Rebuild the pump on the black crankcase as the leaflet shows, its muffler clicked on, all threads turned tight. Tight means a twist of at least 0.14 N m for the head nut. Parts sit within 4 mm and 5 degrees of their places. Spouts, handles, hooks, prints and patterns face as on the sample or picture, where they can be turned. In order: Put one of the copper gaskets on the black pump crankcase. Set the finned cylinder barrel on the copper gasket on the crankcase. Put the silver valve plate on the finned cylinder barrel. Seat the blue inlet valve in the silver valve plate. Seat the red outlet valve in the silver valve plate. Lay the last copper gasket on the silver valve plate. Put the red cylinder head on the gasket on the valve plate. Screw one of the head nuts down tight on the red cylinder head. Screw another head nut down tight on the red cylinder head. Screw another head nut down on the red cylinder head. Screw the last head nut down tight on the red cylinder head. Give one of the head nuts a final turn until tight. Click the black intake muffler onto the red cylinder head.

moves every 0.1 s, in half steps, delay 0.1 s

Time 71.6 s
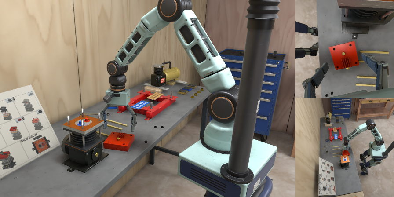C520 R470639511500600500402501521120e524507476

R500516500
R500506500500500500500
hold
R500498500
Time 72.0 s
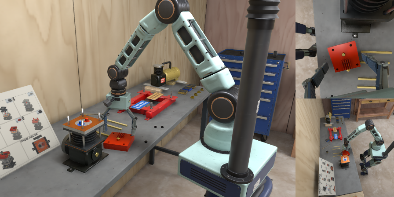C520 R470642511500600500402500522120e522509477

hold
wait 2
R499514499
R500530497500502500500
R501538499
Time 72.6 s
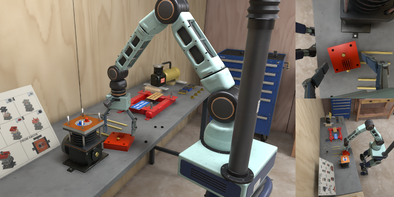C520 R470644511500600500402500522120e521509477

R500534500
R500530500
R500526500
R500516500
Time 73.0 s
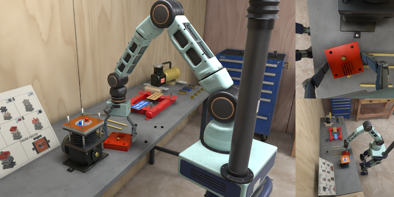C520 R470651511500600500403500523120e518513480

hold
hold
R500498500500500500479
hold
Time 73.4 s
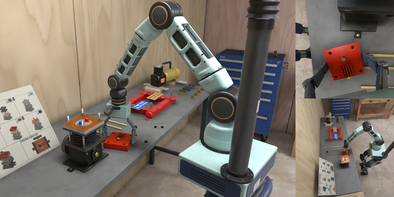C520 R471652511500600500403500523120e517514480

hold
hold
hold
hold
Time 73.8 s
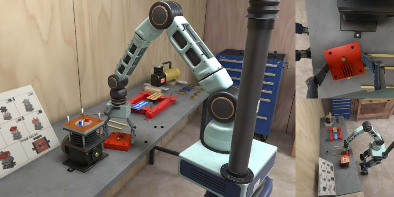C520 R470652511500600500403500523111e517514480

hold
hold
R501480501
R500456500
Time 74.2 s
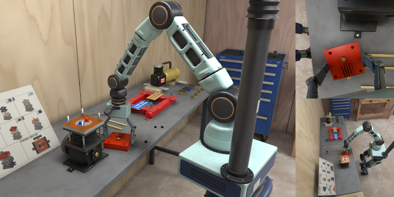C520 R471652511501600500403501523111e517513480

R497424500
R494398497500502500500e545458475
R489388491500506500500
R482392484500510500500
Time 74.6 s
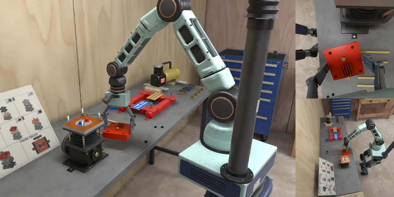C520 R470633510501600499403501525111e526505475

R477396478500512500500
R476396476500514500500
R476398476501512501500
R472402474501512501500
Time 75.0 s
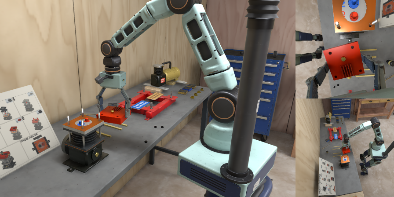C520 R465614506501600499406501533111e530501469

R459416461500514500500
R446434449500514500500
R435460437500514500500
R433482434500512500500
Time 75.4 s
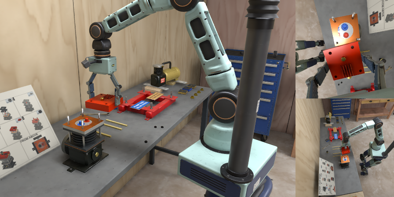C520 R456599497501600500409501542111e532499463

R439492442500510500500
R451494455501508501500
R468494470
R481492479499502501500
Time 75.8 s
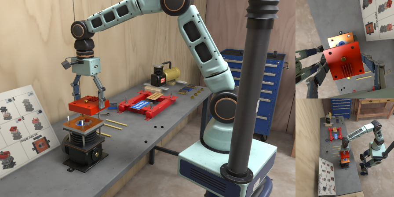C520 R444598485501600500413501549111e524502461

R491492490499502501500
hold
hold
hold
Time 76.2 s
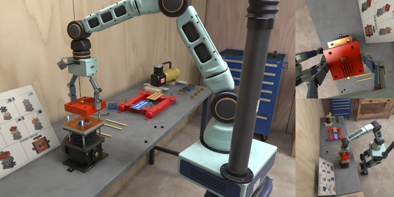C520 R442598483501600500413501550111e523503460

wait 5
R503494500
hold
R503492500
R501492499
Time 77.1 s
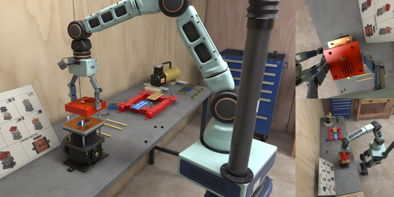C520 R442598483501600500413501550111e523503460

hold
R500494497
R497496484
R490498471
R490502471
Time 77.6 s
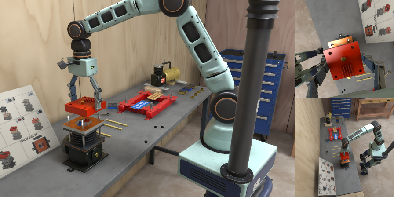C520 R441598481501600499413501550111e522503459

R494506478
R499508490
R500510497
R501516501
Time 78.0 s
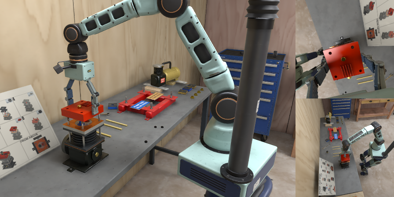C520 R440601477501600500413501550111e521503458

R503524500
R501524499
R501520499
R500514500
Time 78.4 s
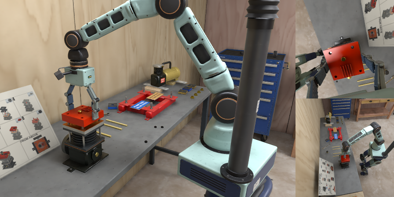C520 R440606477501600500413501550111e520504459

R501510501
hold
R501496499
R501496499
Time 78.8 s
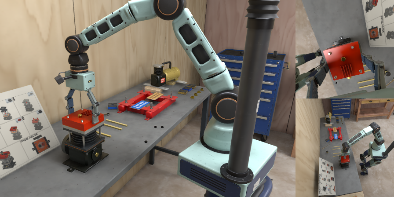C520 R440610478501600500413501550111e519505459

hold
hold
R500502500500500500512
hold
hold
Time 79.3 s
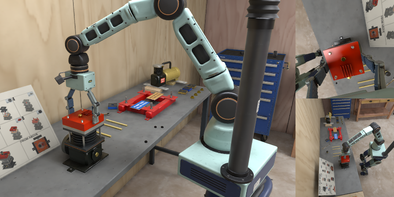C520 R440610477500600500413500550114e519505459

hold
hold
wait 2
R503476500
R506454503500496500494
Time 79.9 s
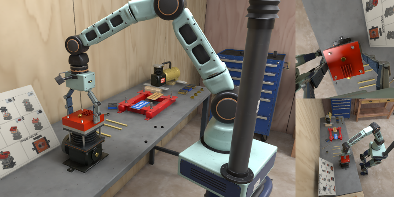C520 R440610477500600500413500550123e519505459

R519450512500486500500
R537464523500474500489
R549478531500466500500
R552488531500462500492
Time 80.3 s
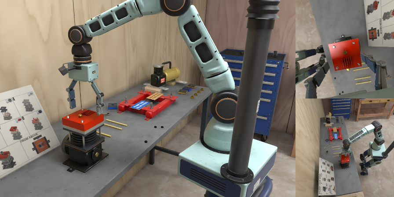C520 R445600481500600500407500537110e527500459

R552494531500462497500
R554496532500462497492
R554496532500462500500
R552494534500462500491
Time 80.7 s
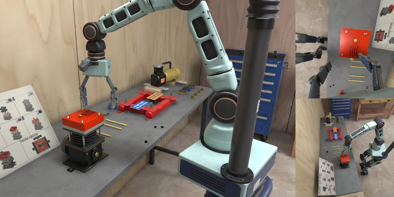C520 R455599487500600500401500513099e533498460

R554496532500462497500
R551502532500462497492
R547518528501460499500
R541534525500462500492
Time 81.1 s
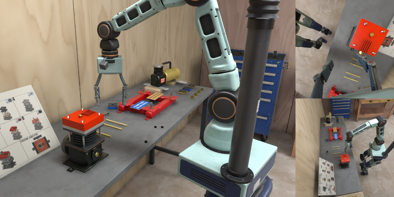C520 R467599494500600500401500484084e541495461

R537544523500462500500
R536548524501462499492
R536548522501462499500
R534548520500462497492
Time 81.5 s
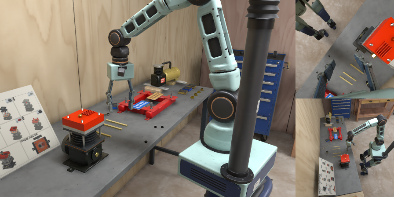C520 R475607500500600500410500456070e543495462

R536546522500460500500
R534546523500460500492
R534546520500462500500
R534546520501462499492
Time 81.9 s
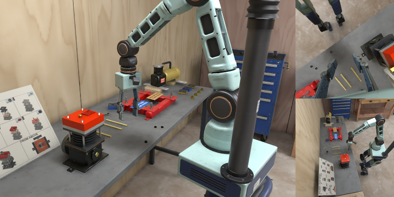C520 R483618504500600500427500432057e543495466

R536546522501462499500
R534546523500462500492
R536548522500462500500
R536548522500462500492
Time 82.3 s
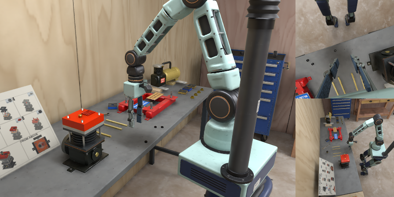C520 R490628509500600500449500414043e542497471

R534546520501462499500
R532544520501464499495
R529538517500470500500
R522528515500476500500
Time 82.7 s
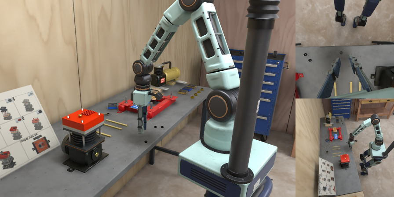C520 R497638513500600500475500403031e541500478

R515520511500482500500
R510512505500488500500
R504506502
hold
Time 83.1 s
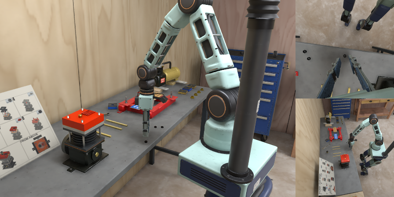C520 R501643516500600499489499401031e541502483

R500500500
hold
hold
hold
R500514500
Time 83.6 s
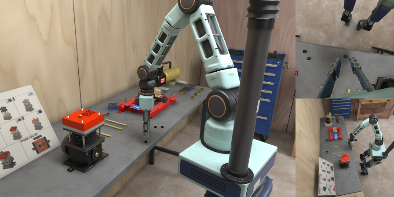C520 R501643516500600500489500401031e541502483

R500530500500502500500
R499536499
R499532499500502500500
R500526500
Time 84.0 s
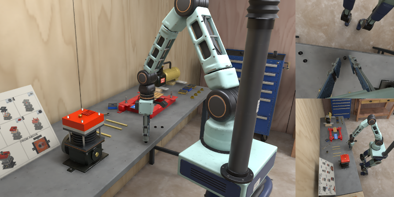C520 R501649516500600499488500401031e539504486

R500520500
R500510500
hold
hold
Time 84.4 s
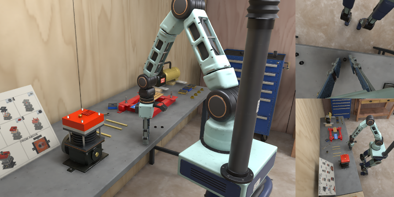C520 R501652516500600500488500401031e536506488

R500500500500500500469
hold
hold
hold
hold
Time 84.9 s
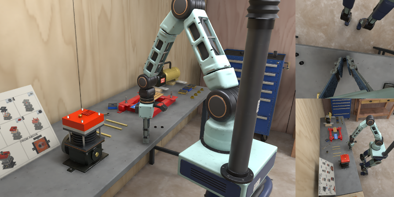C520 R501652516500600500488500401012e536506488

hold
hold
hold
R499478499500498500500
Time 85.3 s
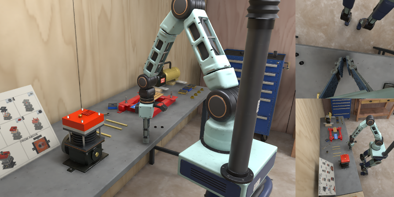C520 R501652516500600500488500401012e536506488

R493458495500492500500
R485452489501480499500
R478458485501470499500
R475462482500464500500
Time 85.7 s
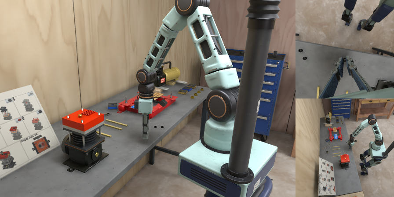C520 R500645515500600500495500400012e539503484

R476464479499462501500
R474466480500462500500
R474466480500464500500
R474466480499464499500
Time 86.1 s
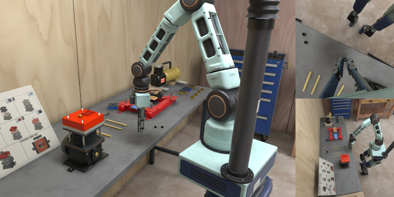C520 R494637510500600501523501403012e542500479

R474464480499462499500
R474464480500462500500
R474466480500464500500
R474466480500462500500
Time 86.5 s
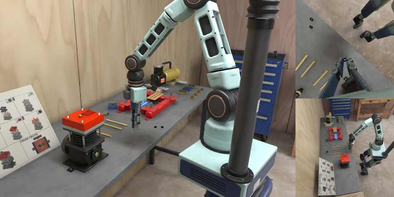C520 R489630506500600500549500413012e544498476

R474466480499462499500
R474466480499464499500
R473466482499464501500
R474464480499464501500e509496498
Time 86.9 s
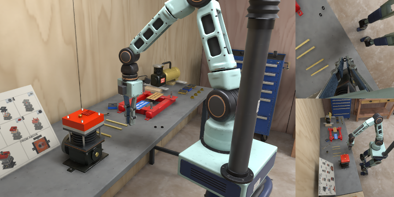C520 R482621501501600500573499432012e546497473

R474464480500462500500
R474466480500462500500
R473466479500464500500
R474466480500464500500
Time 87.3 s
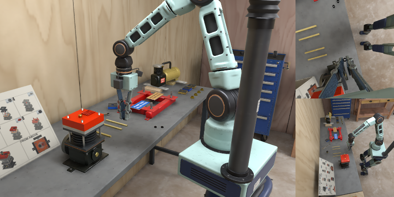C520 R477614497500600500589500455012e547496472

R474464480499462499500
R474466480499462499500
R474468480500464500500
R474466480500464500500
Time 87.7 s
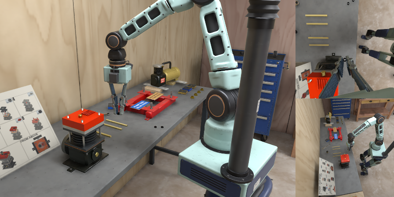C520 R472607493501600500598499479012e546496471

R474466480500462500500
R471474477500462500500
R467480476500464500500
R465488473500464500500
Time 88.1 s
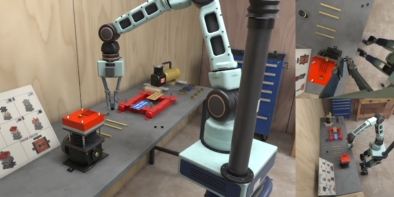C520 R466600488501600500600499507012e545496471

R465496473499464499500
R467500476500468500500
R471500480499474501500
R481502485499482501500
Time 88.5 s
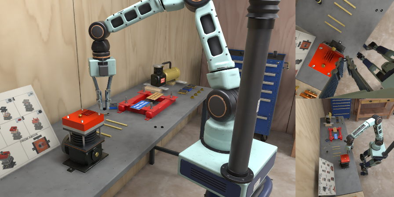C520 R459598483501600500595499532012e541498474

R486504491499488501500
R493504495500494500500
hold
hold
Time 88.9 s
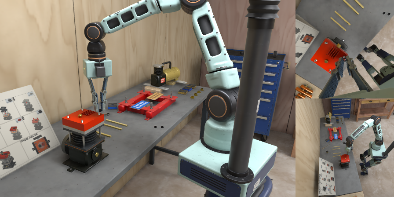C520 R456599480501600500591499542012e538500475

hold
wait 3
R497504503
R495506507
R495508507
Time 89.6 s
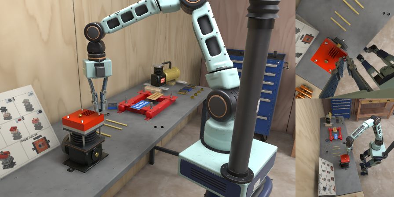C520 R456599481501600500591499542012e538500476

R496510504
R499510501
R500508500
R500504500
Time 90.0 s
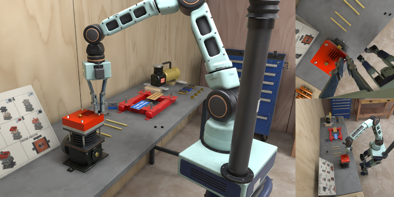C520 R455601482501600500591499542012e537501477

hold
hold
R503502500500532500500
R503502500500566500500
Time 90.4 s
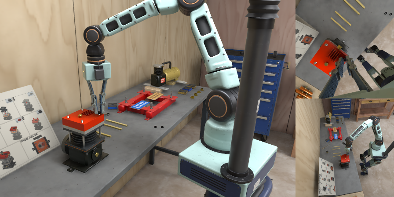C520 R455602482501600500592500540012e537501477

R501502499500588500500
R500502500500600500500
R500502500500604500500
R500502500500602500500
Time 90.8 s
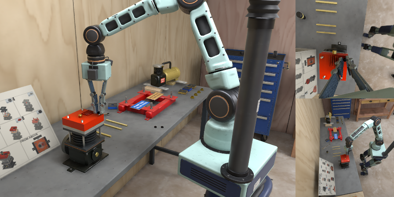C520 R455602482501600499593499464012e536499472

R500502500500604500500
R500500500501604501500
R500500500501602501500
R500500500500604500500
